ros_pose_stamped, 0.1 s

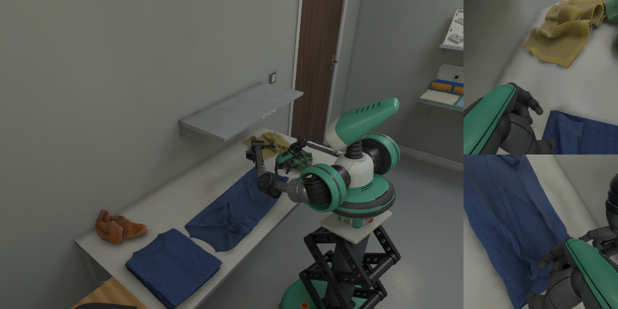R 508 -65 54, 0 -1 -100, 55 84 -1, 26, tips 15 19 124, 15 76 125, 6 44 74, -10 40 66, -21 39 59. L 678 -5 55, 0 0 -100, -88 47 0, 26, tips 15 -19 124, 15 -75 125, 6 -44 74, -10 -40 66, -21 -39 59. Base. Camera -568 1123 1170, 68 -51 -53, -62 -79 -2
right_pose: {position: {x: 0.5076, y: -0.0653, z: 0.0541}, orientation: {x: -0.286, y: -0.958, z: 0.006, w: 0.001}}
right_gripper: {position: 0.0262}
right_thumb: {thumb_x: 0.0148, thumb_y: 0.0186, thumb_z: 0.1242}
right_index: {index_x: 0.0150, index_y: 0.0756, index_z: 0.1255}
right_middle: {middle_x: 0.0064, middle_y: 0.0440, middle_z: 0.0737}
right_ring: {ring_x: -0.0097, ring_y: 0.0403, ring_z: 0.0662}
right_little: {little_x: -0.0215, little_y: 0.0393, little_z: 0.0593}
left_pose: {position: {x: 0.6783, y: -0.0054, z: 0.0554}, orientation: {x: 0.516, y: -0.857, z: -0.002, w: 0.000}}
left_gripper: {position: 0.0255}
left_thumb: {thumb_x: 0.0152, thumb_y: -0.0187, thumb_z: 0.1242}
left_index: {index_x: 0.0148, index_y: -0.0748, index_z: 0.1252}
left_middle: {middle_x: 0.0063, middle_y: -0.0437, middle_z: 0.0739}
left_ring: {ring_x: -0.0101, ring_y: -0.0404, ring_z: 0.0657}
left_little: {little_x: -0.0211, little_y: -0.0389, little_z: 0.0593}
base: {forward: 0.0000, left: 0.0000, turn_left: 0.000}

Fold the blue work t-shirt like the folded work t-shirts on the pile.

right_pose: {position: {x: 0.5072, y: -0.0661, z: 0.0517}, orientation: {x: -0.286, y: -0.958, z: 0.006, w: 0.001}}
right_gripper: {position: 0.0259}
right_thumb: {thumb_x: 0.0148, thumb_y: 0.0181, thumb_z: 0.1243}
right_index: {index_x: 0.0150, index_y: 0.0757, index_z: 0.1255}
right_middle: {middle_x: 0.0064, middle_y: 0.0440, middle_z: 0.0738}
right_ring: {ring_x: -0.0097, ring_y: 0.0403, ring_z: 0.0664}
right_little: {little_x: -0.0213, little_y: 0.0393, little_z: 0.0593}
left_pose: {position: {x: 0.6779, y: -0.0062, z: 0.0519}, orientation: {x: 0.516, y: -0.856, z: -0.002, w: 0.000}}
left_gripper: {position: 0.0252}
left_thumb: {thumb_x: 0.0152, thumb_y: -0.0192, thumb_z: 0.1242}
left_index: {index_x: 0.0152, index_y: -0.0752, index_z: 0.1250}
left_middle: {middle_x: 0.0063, middle_y: -0.0438, middle_z: 0.0733}
left_ring: {ring_x: -0.0101, ring_y: -0.0405, ring_z: 0.0655}
left_little: {little_x: -0.0210, little_y: -0.0390, little_z: 0.0592}
base: {forward: 0.0001, left: -0.0002, turn_left: 0.000}
